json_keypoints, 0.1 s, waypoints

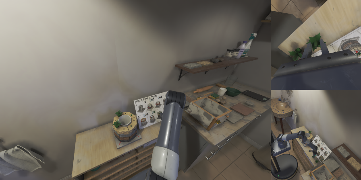R 448 -393 54, 0 -1 -100, 35 94 -1, 30. Base. Camera 23 116 829, 77 -34 -54, -40 -92 0
{"arm": {"points": [447.5, -392.2, 173.6, 438.9, -416.5, 53.7, 456.3, -369.5, 53.4]}, "base": [0.0, 0.0, 0.000]}

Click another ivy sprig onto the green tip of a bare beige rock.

{"arm": {"points": [447.4, -392.2, 173.4, 444.1, -402.4, 53.5, 451.1, -383.5, 53.4]}, "base": [0.0, -0.7, 0.000]}
